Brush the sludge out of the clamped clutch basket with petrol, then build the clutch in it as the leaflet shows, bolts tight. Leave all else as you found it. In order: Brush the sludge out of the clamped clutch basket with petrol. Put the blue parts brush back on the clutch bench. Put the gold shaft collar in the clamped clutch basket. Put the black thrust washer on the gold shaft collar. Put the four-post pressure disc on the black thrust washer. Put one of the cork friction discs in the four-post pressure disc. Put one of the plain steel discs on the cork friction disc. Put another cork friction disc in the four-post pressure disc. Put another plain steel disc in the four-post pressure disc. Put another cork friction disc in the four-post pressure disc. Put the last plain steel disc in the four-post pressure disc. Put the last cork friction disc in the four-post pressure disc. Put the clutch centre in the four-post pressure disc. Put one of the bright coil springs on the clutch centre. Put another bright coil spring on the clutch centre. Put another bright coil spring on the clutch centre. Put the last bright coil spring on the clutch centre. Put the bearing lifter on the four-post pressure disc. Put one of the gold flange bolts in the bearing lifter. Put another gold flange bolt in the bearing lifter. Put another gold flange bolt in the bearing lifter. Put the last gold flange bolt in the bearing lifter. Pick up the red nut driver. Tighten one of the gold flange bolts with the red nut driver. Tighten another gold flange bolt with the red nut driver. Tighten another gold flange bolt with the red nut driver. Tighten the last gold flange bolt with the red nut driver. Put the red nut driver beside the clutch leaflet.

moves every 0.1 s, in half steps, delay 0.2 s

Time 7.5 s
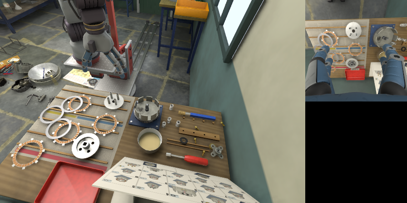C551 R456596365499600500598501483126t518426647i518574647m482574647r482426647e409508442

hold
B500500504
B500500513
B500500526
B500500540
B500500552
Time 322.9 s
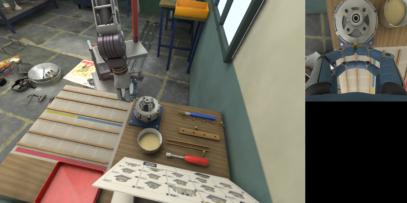C551 R478632361518598496485499401000t519491630i518507630m482506630r482494630e450505429

R467522480501448504500
R468526482501450504500
R469530480501450502500
R469534480500448500500
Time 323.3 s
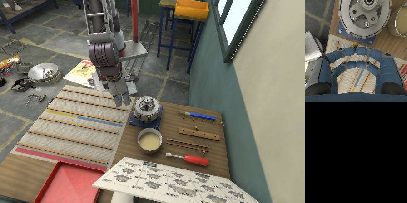C551 R472636357515599504524500403000t519491630i518507630m482506630r482494630e449509422

R468538482502448499500
R468540482502450499500
R472544481501450498500
R475544485503450497500
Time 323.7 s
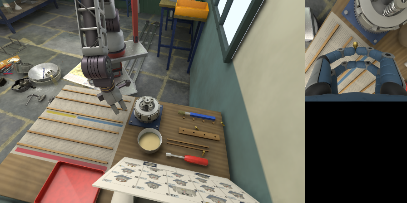C551 R465643353513599510558501419000t519491630i518507630m482506630r482494630e447515414

R482540489503456497500
R488536493501464498500
R493532496499478498500
R497528497500490500500
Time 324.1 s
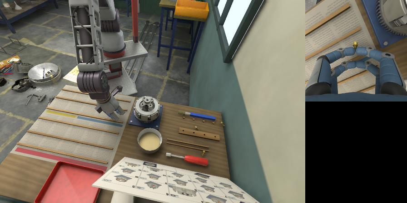C551 R460652351511598517583501444000t519491630i518507630m482506630r482494630e446522405

R499522498495498504500
R499518498486500508500
R499512498482500509500
R499510498483500511500
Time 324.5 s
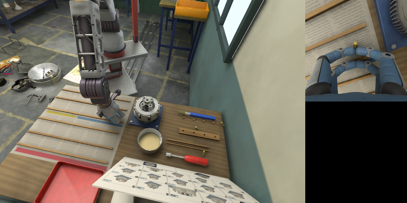C551 R459658350508599515587500450000t519491630i518507630m482506630r482494630e446526401

R500506500488500508500t500503499i500495497m500495498r500504498
R500504500i500494497m500495498
Rr500505498
Rt500504498
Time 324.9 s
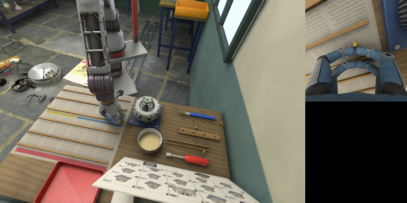C551 R459659349502600504587500450000t519491630i518507630m482506629r482494629e448523404

Rt500503498i500496497m500496498r500504498
Rt500501499i500499499m500498499r500501499
Rt500499500i500501500m500501500r500499500
hold
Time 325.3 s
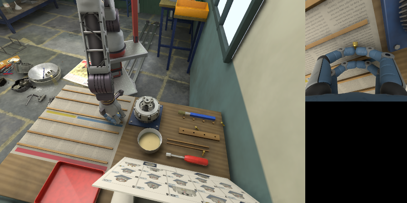C551 R459660349502600504587500450000t519491631i518507630m482506629r482494629e448523404

Rt500498500i500501500m500501500r500499500
Rt500497500i500504500m500504501r500496501
Rt500495500i500506500m500506501r500494501
Rt500495500i500507500m500510501r500490502
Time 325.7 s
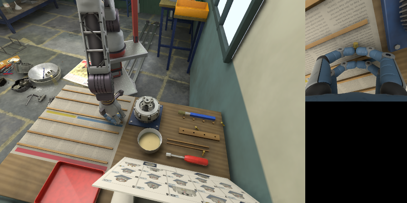C551 R459660349502600504587500450002t519490630i518508630m482507629r482493628e448523404

Rm500510501r500489502
Ri500504501m500509502r500490503
Rr500491503
Rm500500501
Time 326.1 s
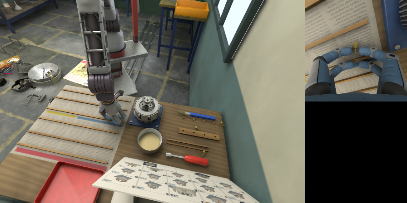C551 R459660349502600504587500450014t519484630i518514630m482516630r482486629e449523404

R500500500m500498500r500494503
R498490501m500497500r500495504
R498478501
R500482500r500501501
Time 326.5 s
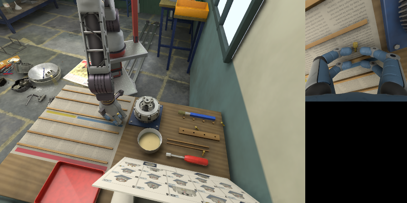C551 R459659349502600504587501450016t519484630i518516631m482517631r482481630e449523404

Rr500505499
R500500500r500505498
hold
R500498500498500501500r500502499
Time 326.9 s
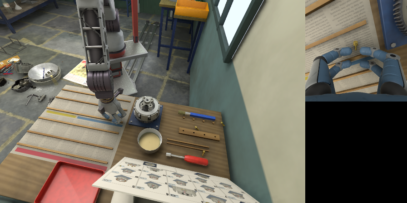C551 R459656349502600504587500450016t519484630i518516631m482516631r482481632e448522406

R502494506486500508500
R505488509473500516500
R507486510472500517500
R507490508475500514500
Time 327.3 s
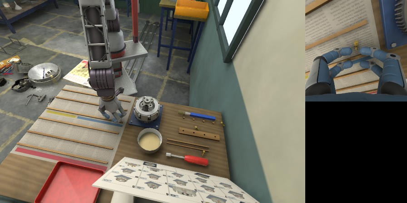C551 R459656350498600497587501450016t519484630i518516631m482516631r482484631e449520407

R505492511477500513500
R505494511477500515500
R505496511477502515500
R507500508477502513500
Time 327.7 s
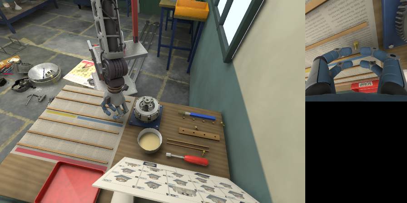C551 R459653351487597478587501450016t519484630i518516631m482516631r482484631e453515415

R506504505478500511500
R502504501485500506500
R500502500493500504500
R500500500
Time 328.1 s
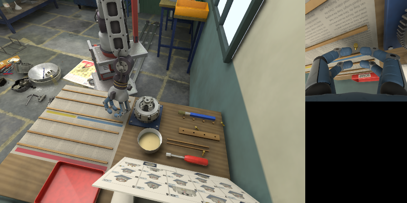C551 R460653352479591465587500450016t519484630i518516631m482516631r482484631e458514417

hold
hold
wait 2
R497500497496500501500
R494498493493500504500
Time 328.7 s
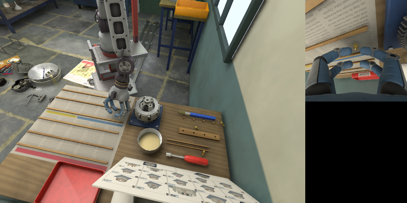C551 R460654352478590462587500450016t519484630i518516631m482516631r482484631e459514417

R496498495493500504500
hold
hold
hold
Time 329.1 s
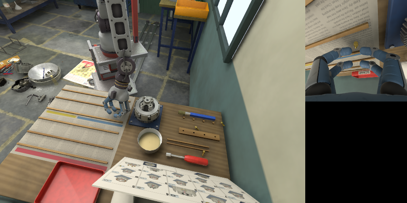C551 R460653351476588459587500450016t519484630i518516631m482516631r482484631e460514417

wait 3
R500512500
R498524501
R498526501
R500520500
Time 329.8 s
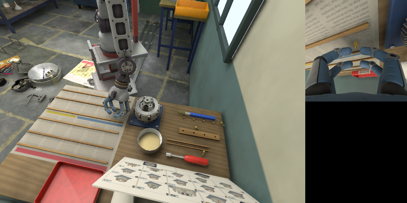C551 R460654351476588458587500450016t519484630i518516631m482516631r482484631e460515417

R500512500
hold
hold
hold
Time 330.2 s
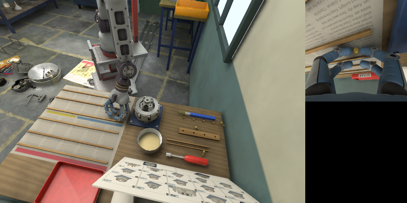C551 R460658351476588458587500450016t519484630i518516630m482516631r482484631e461518413

Rt500503501i500497501m500496500r500504500
Rt500504500i500495500m500495500r500505500
Rm500495500r500505500
Rt500504500i500495500m500495500r500505500
Rt500498500i500500501m500495500r500505500
